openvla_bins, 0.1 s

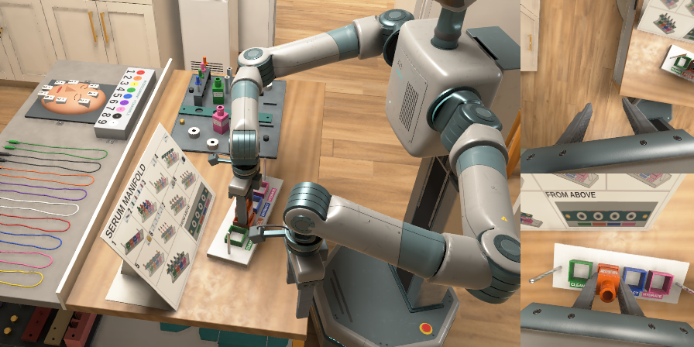R -43 115 1505, -1 72 69, 32 -65 69, 40. L 75 245 1055, -1 72 69, -19 -68 71, 71. Base. Camera 1181, 2 -72 -69

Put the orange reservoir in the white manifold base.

128 128 128 128 128 128 99 128 128 128 128 128 128 141 128 128 128
